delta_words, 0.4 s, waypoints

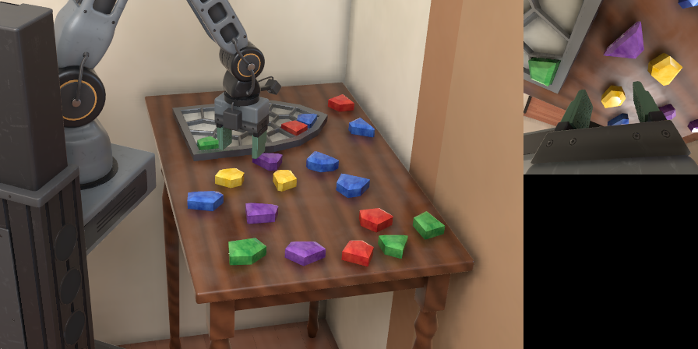R -18 835 1546, 2 100 0, 89 -1 -46, 65. Base. Camera 1680, 1 50 86, 100 -3 0

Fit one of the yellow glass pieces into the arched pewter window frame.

R left 17 down 17 near 27 ccw 5 tipleft 1 B500500500
